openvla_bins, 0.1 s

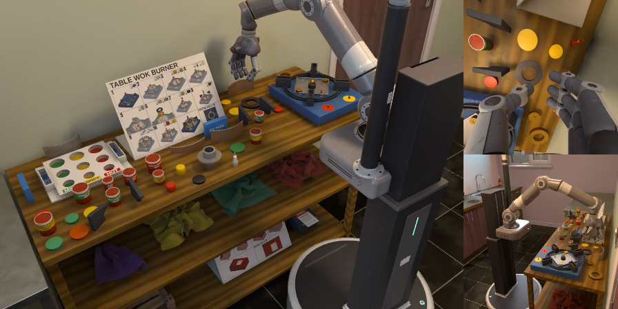R 59 -344 1911, -5 81 59, -71 -44 55, 25, tips 0 -25 176, 30 23 178, 0 23 178, -30 23 178. Base. Camera 1010, -4 -80 -60

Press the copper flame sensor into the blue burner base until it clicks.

119 129 129 129 107 113 42 128 128 128 128 128 128 128 128 128 128 128 128 128 128 128
